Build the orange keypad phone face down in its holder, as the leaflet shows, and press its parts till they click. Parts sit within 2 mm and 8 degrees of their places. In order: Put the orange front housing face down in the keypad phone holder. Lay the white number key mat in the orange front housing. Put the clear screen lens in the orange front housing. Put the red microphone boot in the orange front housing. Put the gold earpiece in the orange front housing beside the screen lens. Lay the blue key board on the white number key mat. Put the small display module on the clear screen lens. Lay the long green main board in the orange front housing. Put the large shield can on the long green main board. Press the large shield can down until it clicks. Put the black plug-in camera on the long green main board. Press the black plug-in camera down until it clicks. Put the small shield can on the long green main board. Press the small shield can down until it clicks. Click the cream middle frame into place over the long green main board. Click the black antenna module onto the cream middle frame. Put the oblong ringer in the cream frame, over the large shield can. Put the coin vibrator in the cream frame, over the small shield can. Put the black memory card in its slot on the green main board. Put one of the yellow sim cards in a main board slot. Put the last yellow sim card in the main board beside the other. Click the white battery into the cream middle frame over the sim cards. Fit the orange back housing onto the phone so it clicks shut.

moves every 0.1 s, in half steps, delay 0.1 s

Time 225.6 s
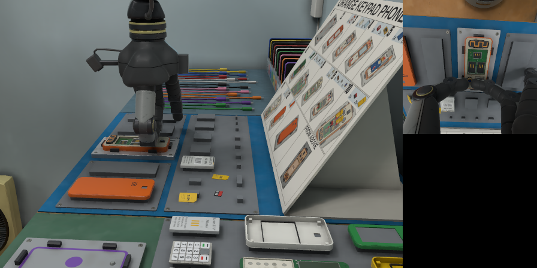C520 R478564419500600500507500600003t500486658i530618663m500512660r470618662e410401413

R500502500
hold
hold
hold
Rm500499500
Rt500499500m500501500
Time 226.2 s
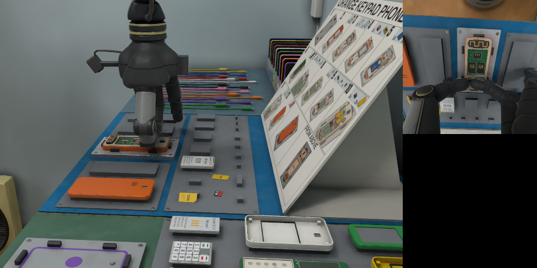C520 R478565419500600500507500600003t500486658i530618663m500512660r470618662e411402413

hold
Rt500498500m500502500
Rm500502500
Rt500497500m500504500
hold
hold
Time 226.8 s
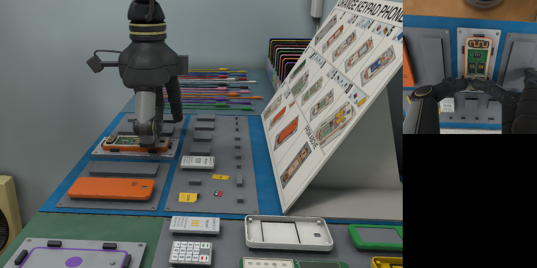C520 R478565419500600500507500600008t500483658i530618663m500515660r470618662e411402413

Rm500501500
hold
R500496500
R500492500
R500486500i500502498r500502498
R498484501i500504496r500504497
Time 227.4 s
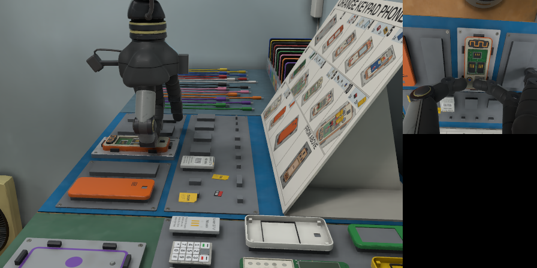C520 R478564419500600500507500600011t500482658i530618663m500516660r470618662e410401413

R500482500i500505496r500505496
R500482500i500505496r500504497
R499484498r500502498
R499488498
R500492500i500501499
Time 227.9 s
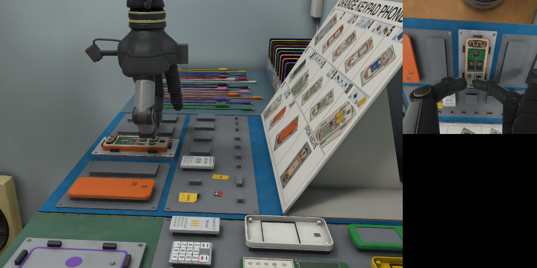C520 R478560419500600500507500600011t500482658i530623658m500516660r470624657e408398413

Rr500503497
R500500500r500505496
hold
Rr500503497
hold
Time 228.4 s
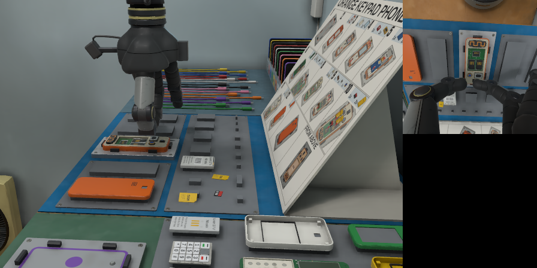C520 R478559419500600500507500600011t500482658i530624657m500516660r470625657e408398413

R501500498t500498500m500501500
R511502487500502500500m500502500
R521502471500504500500
R536504451500508500500
R548506435500510500500
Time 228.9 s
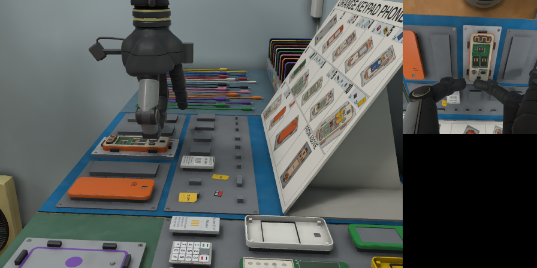C520 R481559415500600500508500600014t500480658i530624657m500518660r470625656e408399411

R553510427500510500500
R555508427500510500500
R555508427499508498500
R555508427499508498500
R555508427499510498500
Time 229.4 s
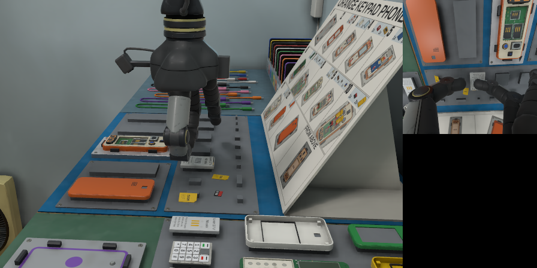C520 R497562395500600501517499598015t500480658i530624657m500518660r470625656e412413401

R553506429499510498500
R543506445499508498500
R529506461
R517502479498504501500
R509500487
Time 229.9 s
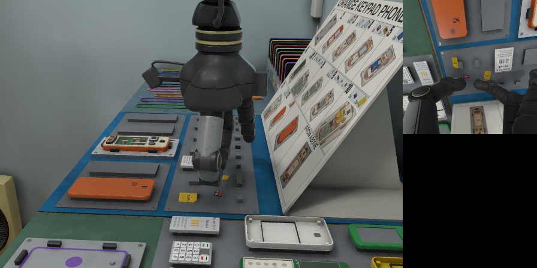C520 R506563382500600501524499597015t500480658i530624657m500518660r470625656e415424397

R505500495
R503500495499500498500
hold
hold
hold
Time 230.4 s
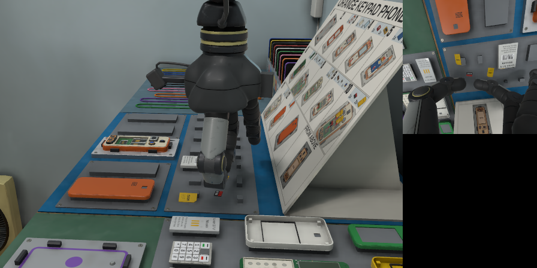C520 R507563381500600500524500597015t500480658i530624657m500518660r470625656e415425397

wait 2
R498510501
R498520499
R498528499
R499524498
R500518500
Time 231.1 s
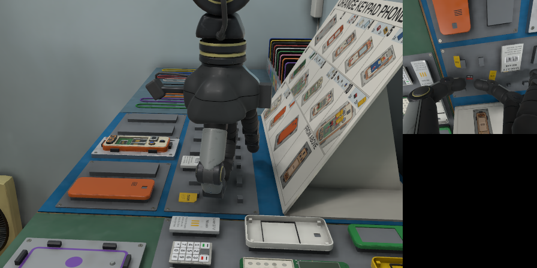C520 R507567381500600500524500597015t500480658i530624657m500518660r470625656e416427397

R500512500
R500508500
R500504500
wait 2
R501502502
hold
R500504500
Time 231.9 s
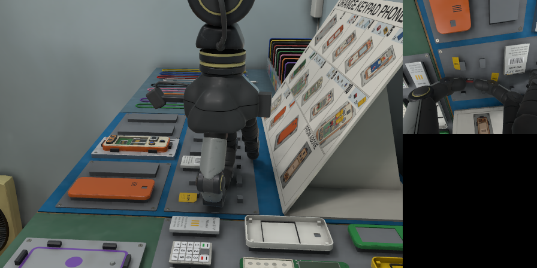C520 R507570381500600500524500597014t500480658i530624657m500518660r470625656e417429397

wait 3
Rt500504500m500497500
Rm500495500
hold
Rt500501500i500498502m500499500r500497502
Ri500495504r500495505
Ri500494505r500494505
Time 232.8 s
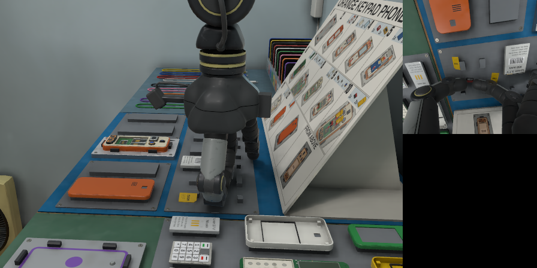C520 R507570381500600500524500597008t500483657i530624657m500515660r470624657e417429397

Ri500494505m500499500r500494505
Rr500498502
Rt500501500i500496503
hold
hold
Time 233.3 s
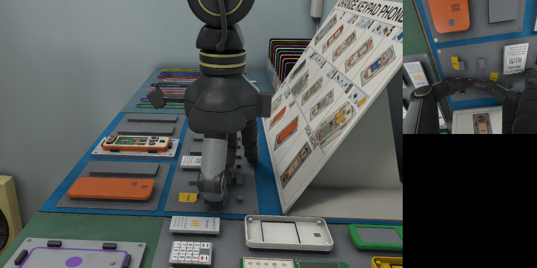C520 R507570381501600501524499597008t500484657i530619662m500515660r470619662e416429396

R498500499
R498496499
R499486498i500498501r500501499
R499478502i500499501
R487466514500498500500i500501500r500502498
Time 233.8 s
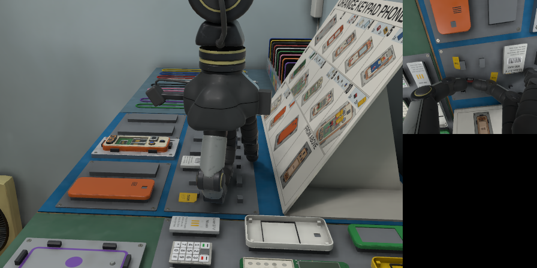C520 R507568381500600501524499597008t500484658i530616663m500515660r470618663e416427397

R473462528500496500500i500502499
R454470546500494500500
R440490560501492502500
R434500568501492502500
R434500568500492500500
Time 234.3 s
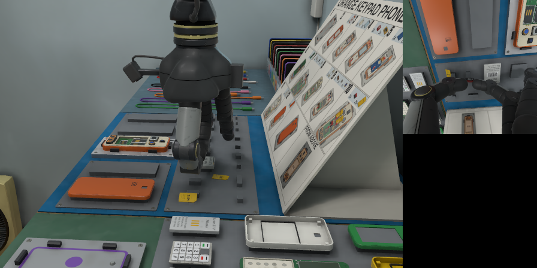C520 R495563393500600500519500598008t500484658i530618662m500515660r470617664e411413401

R432498569500492500500
R432500569501490502500
R432500569501490502500i500501499
R434500568501492502500
R432498569501492502500r500505496
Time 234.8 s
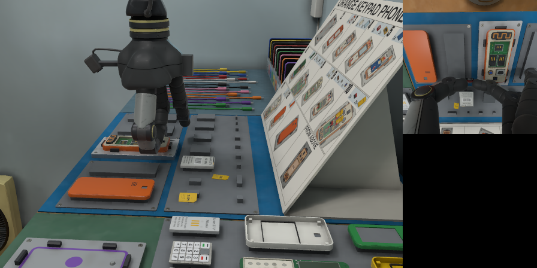C520 R477562410501600500511500599008t500484658i530619662m500515660r470617664e407400409

R435500566501492502500
R446504554501494502500
R461508540502496501500
R479512520
R491512507500498500500
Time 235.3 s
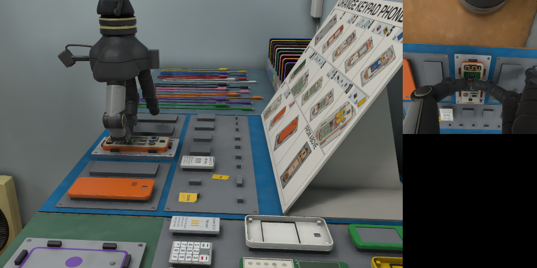C520 R465564422500600501506499600008t500484658i530619661m500515660r470622660e406394415

R499512502
hold
hold
hold
hold
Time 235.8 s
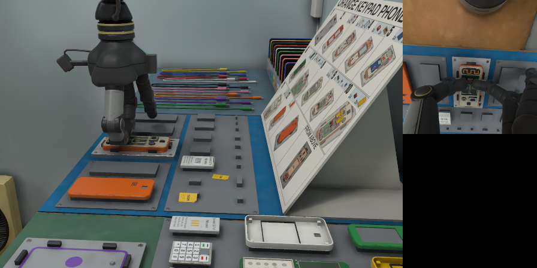C520 R465565423500600500506500600008t500484658i530619661m500515660r470622660e407395416

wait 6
R502500501502500499500
R503500503
R502500501
hold
R500500500
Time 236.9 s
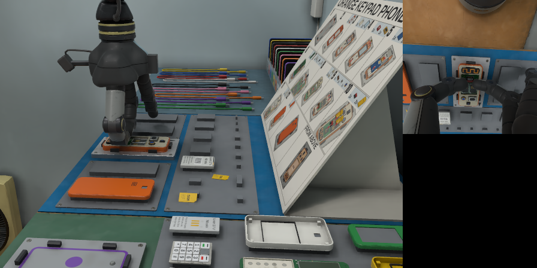C520 R465565423500600501506499600008t500484658i530619661m500515660r470622660e407396415

R499502498
hold
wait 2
R501498502
R501496504
R499496502
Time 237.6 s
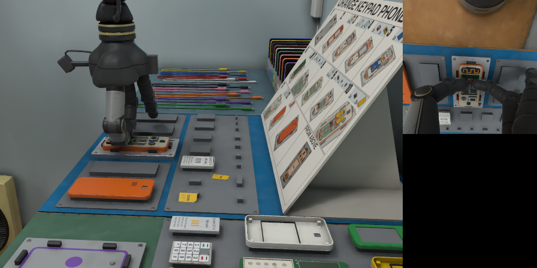C520 R465565423500600501506499600008t500484658i530619661m500515660r470622660e407396415

R498498499
R499502496
R501504498
hold
hold
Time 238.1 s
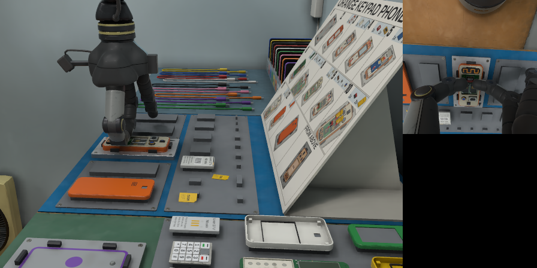C520 R465565423500600501506499600008t500484658i530619661m500515660r470622660e407396415

hold
R499498502
R499496504
R499496502
R499498498
R499502496
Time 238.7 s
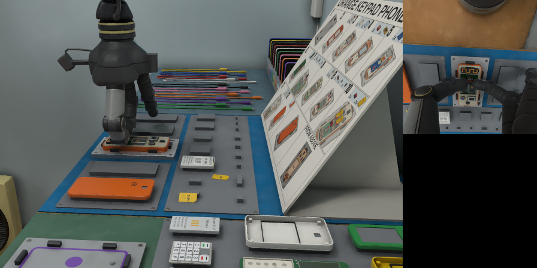C520 R465565423500600501506499600008t500484658i530619661m500515660r470622660e407395415

R499504498
hold
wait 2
R500498500
R501496502
R501498502
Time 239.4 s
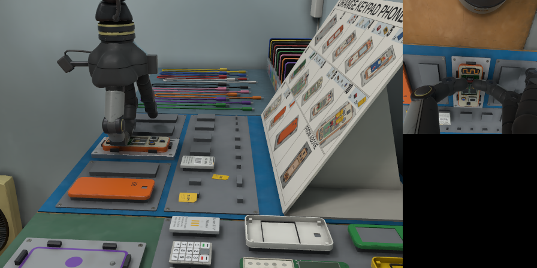C520 R465565423500600501506499600008t500484658i530619661m500515660r470622660e407396415

R500502500
hold
hold
hold
hold
hold
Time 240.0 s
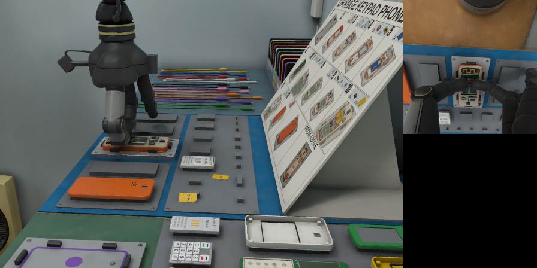C520 R465565423500600501506499600008t500484658i530619661m500515660r470622660e407396415

Rt500499500m500501500
hold
Rt500498500m500502500
Rt500496500i500503498m500503500r500501499
Ri500504497m500503500r500502498
Ri500504497
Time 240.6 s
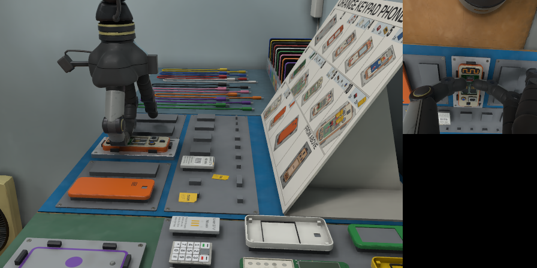C520 R465565423500600501506499600013t500481658i530622660m500517660r470622660e407396415

Rr500504497
R500496500i500501499
R500492500
R500486500i500502498
R500484500
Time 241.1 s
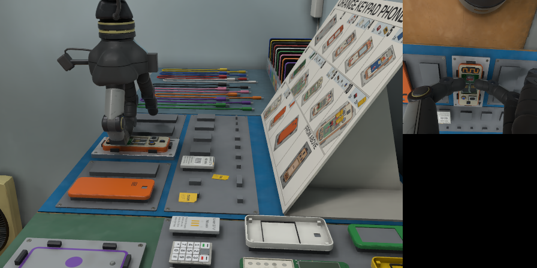C520 R465564423500600501506499600016t500479657i530623659m500519660r470624657e407395415

R500482500
R500482500
R500484500i500503497
R500488500
hold
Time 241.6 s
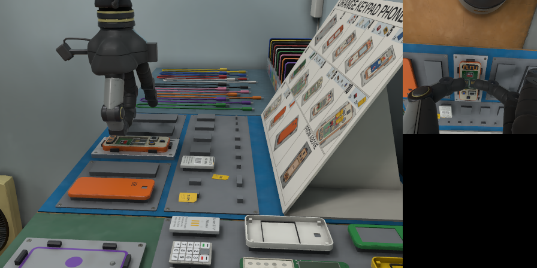C520 R465560423500600501506499600016t500479657i530623659m500519660r470625657e405392415

hold
hold
R516500489502502501500t500501500m500499500
R535502476501504502500
R559506459500508500500
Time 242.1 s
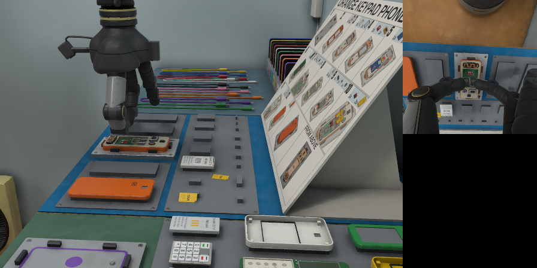C520 R469560421500600502507498600015t500480657i530622659m500518660r470625657e405394413

R576508452500510500500
R585508446500510500500
R586508441500510500500
R584508442499510498500
R584506444499510498500
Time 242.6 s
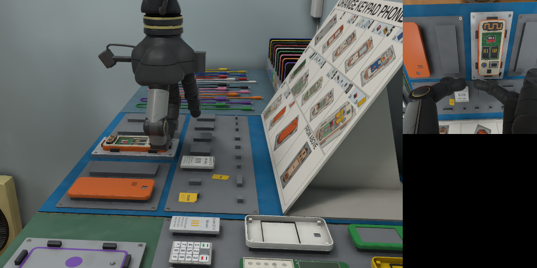C520 R487562409499600502515498599014t500480657i530622659m500518660r470625657e410404407

R586508443498510499500
R583508446498510499500
R563506458498508499500
R540502472499506498500
R523500485499504498500
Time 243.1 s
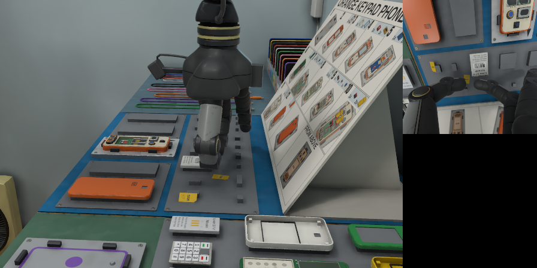C520 R507563395499600501523499597014t500480657i530622659m500518660r470625657e417422404

R512502492
R507502496
R503500497
hold
hold
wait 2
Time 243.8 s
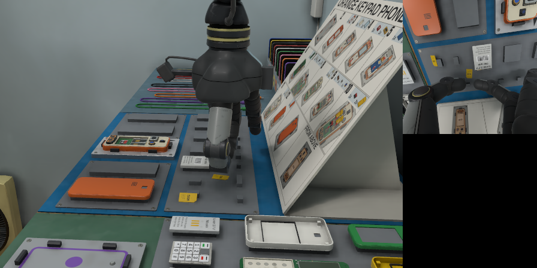C520 R509564394500600501524499597014t500480657i530622659m500518660r470625657e418423404

hold
R500508500
R499518498
R499524498
R499524498
R500518500
R500512500
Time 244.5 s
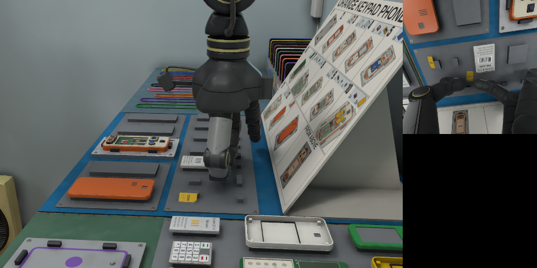C520 R509568394500600501524499597014t500480657i530622659m500518660r470625657e419426403

R501506502
hold
hold
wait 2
R500502500
R500504500
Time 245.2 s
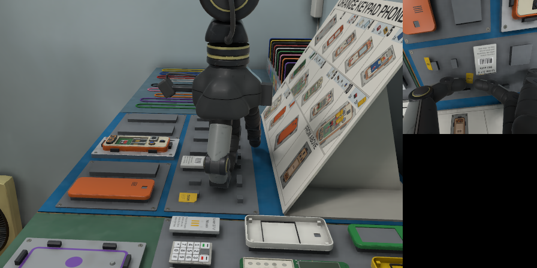C520 R509570394500600501524499597014t500480657i530622659m500518660r470625657e420428403

R500506500
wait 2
Rt500502501i500502498m500497501
Rt500504501m500496501
hold
R498504501t500501500m500499499r500499501
Ri500501499m500498499r500496504
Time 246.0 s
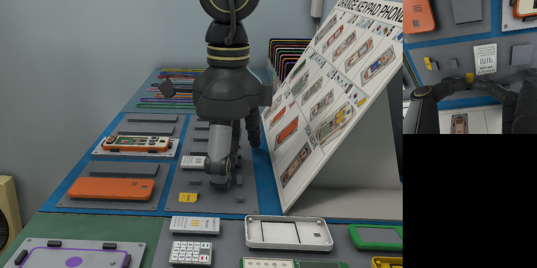C520 R509570394500600501524499597008t500483658i530621660m500515660r470625657e420428403

Ri500499500r500494505
hold
hold
Ri500501499r500497502
Rt500501500r500497502
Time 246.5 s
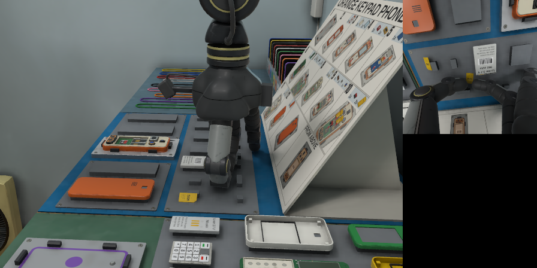C520 R509570394500600501524499597008t500483657i530618662m500514660r470619662e420428403

R499502498498500501500i500501499
hold
hold
R498500499
R498496499m500499500
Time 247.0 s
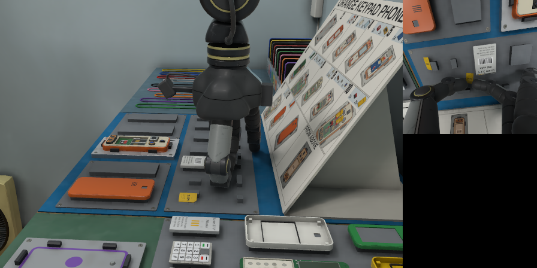C520 R509570394500600501524499597008t500483658i530618663m500514660r470617663e419428403

R499488498i500502498r500501500
R498478501498500499500i500503497
R489464511499498496500r500501499
R473456524498496492500r500501499
R453468540497494488500i500506495
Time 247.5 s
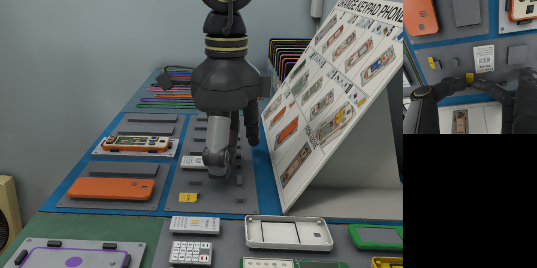C520 R508565395502600501524499597008t500483658i530615665m500514660r470617663e416419404

R436486555498490484500r500501499
R428498563497488482500
R426500562497488480500
R426500562497488480500
R426502564497488482500
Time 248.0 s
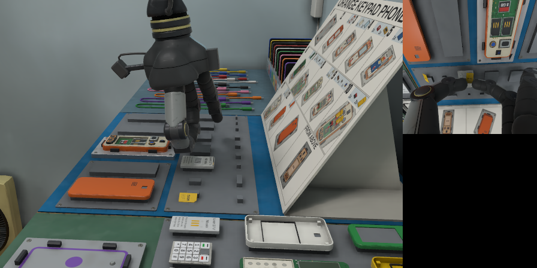C520 R493562407516599498516499599008t500483658i530617663m500514660r470618662e410403410

R426500562497490482500
R430502561497490482500
R441506551498490484500
R458512536499492490500r500501500
R478514517
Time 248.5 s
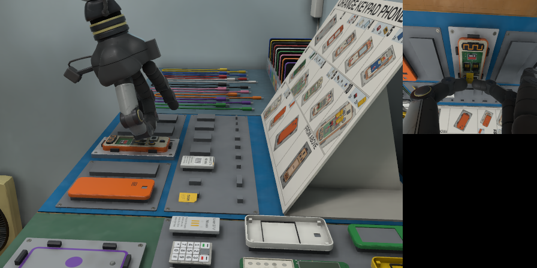C520 R474562424533594498506500600008t500483658i530617663m500514660r470619662e409389432

R493514504
R500510500500500500500r500501499
R502508499r500502498
hold
Rr500499500
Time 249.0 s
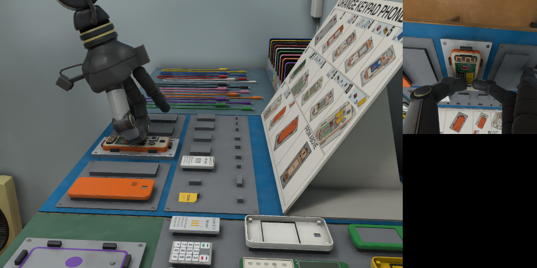C520 R473565425534594499505500600008t500483658i530617663m500514660r470621661e410391433

Rr500498501
hold
hold
hold
hold
